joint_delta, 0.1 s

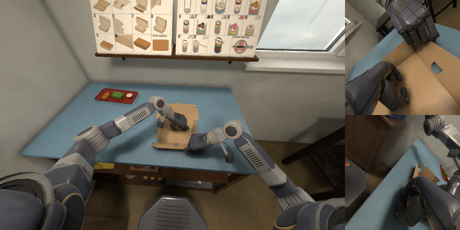R joints 60 42 -84 107 74 -81 -53, 370 -88 7, 5 4 -100, -4 100 4, 9, tips 17 30 106, 18 64 108, 7 43 74, -10 41 66, -21 39 59. L joints 23 60 -76 71 86 -66 -52, 502 -8 -3, 1 -2 -100, 0 100 -2, 9, tips 17 -30 106, 18 -65 108, 6 -43 75, -10 -40 66, -21 -39 60. Torso joints 514. Base. Head 4 48. Camera 110 5 574, 67 5 -74, 7 -100 0

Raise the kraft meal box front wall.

R534486505514511523458501t500500500i499500501m499500501l500500500 L500496497497499501497502t501501501i499499501m500500500r500500500l500500500 B500500500
